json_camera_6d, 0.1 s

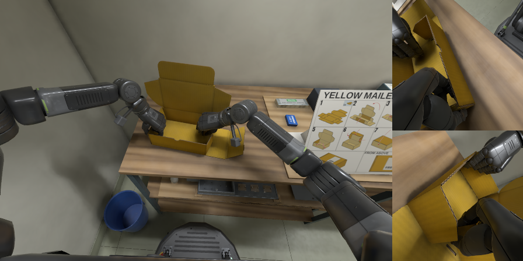R 41 12 707, -5 37 93, -99 -12 -1, 0, tips 17 43 123, 18 57 127, 5 52 124, -13 50 120, -27 52 109. L -177 23 669, -29 56 77, -95 -27 -16, 3, tips 15 -34 123, 16 -59 123, 7 -45 63, -10 -43 56, -22 -41 51. Base. Head 2 50. Camera 1401, 0 -62 -79
{"right": {"position": [0.041, 0.012, 0.707], "rotation": [-0.103, 0.921, -0.375, -0.993, -0.115, -0.009], "gripper": 0.000, "thumb": [0.017, 0.043, 0.123], "index": [0.018, 0.057, 0.127], "middle": [0.005, 0.052, 0.124], "ring": [-0.013, 0.050, 0.120], "little": [-0.027, 0.052, 0.109]}, "left": {"position": [-0.177, 0.023, 0.669], "rotation": [-0.115, 0.783, -0.612, -0.950, -0.266, -0.161], "gripper": 0.003, "thumb": [0.015, -0.034, 0.123], "index": [0.016, -0.059, 0.123], "middle": [0.007, -0.045, 0.063], "ring": [-0.010, -0.043, 0.056], "little": [-0.022, -0.041, 0.051]}, "base": [0.000, 0.000, 0.000], "head": [0.030, 0.881]}

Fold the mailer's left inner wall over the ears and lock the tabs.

{"right": {"position": [0.045, 0.028, 0.721], "rotation": [-0.089, 0.915, -0.394, -0.996, -0.090, 0.015], "gripper": 0.000, "thumb": [0.018, 0.062, 0.115], "index": [0.020, 0.039, 0.120], "middle": [0.005, 0.049, 0.123], "ring": [-0.012, 0.050, 0.120], "little": [-0.027, 0.052, 0.109]}, "left": {"position": [-0.179, 0.027, 0.675], "rotation": [-0.115, 0.782, -0.612, -0.949, -0.268, -0.164], "gripper": 0.000, "thumb": [0.017, -0.056, 0.114], "index": [0.021, -0.036, 0.112], "middle": [0.007, -0.045, 0.063], "ring": [-0.010, -0.043, 0.056], "little": [-0.021, -0.041, 0.052]}, "base": [0.000, 0.000, 0.000], "head": [0.030, 0.880]}
